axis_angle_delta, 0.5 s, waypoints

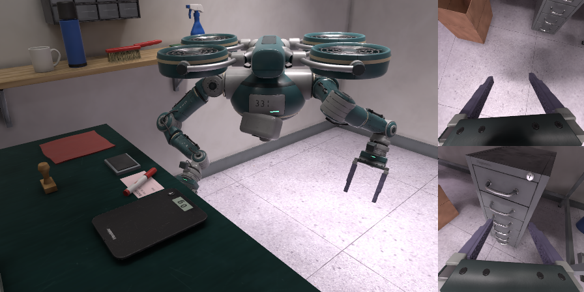R 378 -309 42, 80 -34 -50, -39 -92 0, 80. L 261 316 89, 41 -30 -86, -47 -88 9, 80. Camera 1268 18 715, -90 -15 -42, -15 99 -3

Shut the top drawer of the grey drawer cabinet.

done
